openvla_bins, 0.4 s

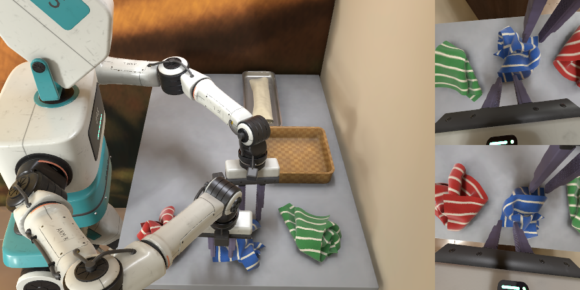R 11 260 1041, 0 62 79, 100 4 -3, 31. L 87 185 1123, 1 84 54, -100 4 -5, 31. Base. Camera 938, 0 -73 -68

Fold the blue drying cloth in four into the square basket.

129 134 135 128 119 119 62 128 136 134 128 128 128 62 128 128 128
